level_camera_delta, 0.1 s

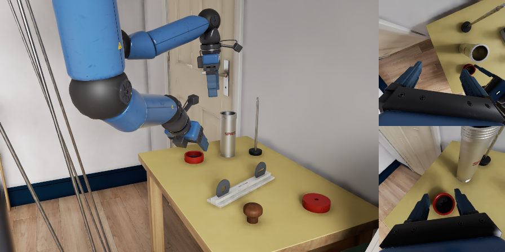R 10 369 995, 32 68 66, 90 0 -44, 61. L 79 228 1139, 8 100 1, -14 2 -99, 94. Camera 421, 0 30 95, 100 2 0

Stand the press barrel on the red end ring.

R508459500499506500505 L466518505494504486497
